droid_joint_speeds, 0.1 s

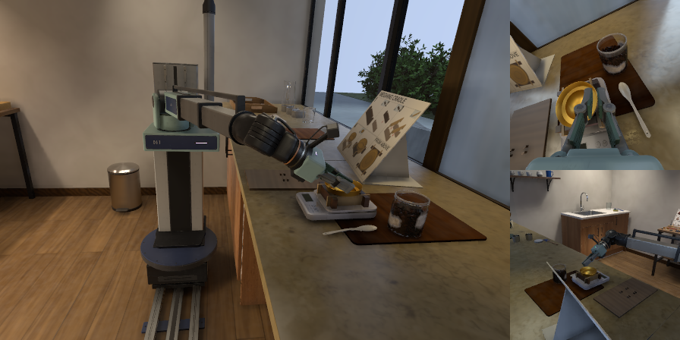R joints -18 93 229 238 -121 75 -59, 932 491 94, 2 87 -49, 94 -18 -28, 8. Torso joints 563. Base. Camera 1541 178 352, -93 15 -34, 14 99 5

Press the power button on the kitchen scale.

[0.07, 0.05, -0.042, -0.042, -0.11, 0.10, -0.50, 0.92, 0.000, 0.000, 0.000, 0.00]
